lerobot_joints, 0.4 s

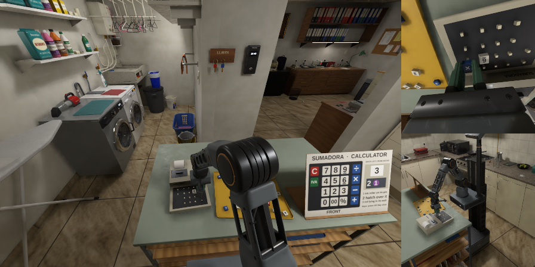R joints -17 26 113 0 42 14, 460 123 68, -1 0 -100, -6 100 0, 18. Torso joints 497. Base. Camera 28 159 702, 82 -7 -57, -9 -100 0
{"j1.pos": -17.2, "j2.pos": 26.3, "j3.pos": 112.5, "j4.pos": -0.2, "j5.pos": 41.6, "j6.pos": 13.7, "grip.pos": 19, "t1.pos": 496.9, "forward.pos": 0.0, "left.pos": 0.0, "turn_left.pos": 0.0}

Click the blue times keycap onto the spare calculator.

{"j1.pos": -17.2, "j2.pos": 27.0, "j3.pos": 112.5, "j4.pos": -0.3, "j5.pos": 41.0, "j6.pos": 13.7, "grip.pos": 0, "t1.pos": 496.9, "forward.pos": 0.0, "left.pos": 0.0, "turn_left.pos": 0.0}
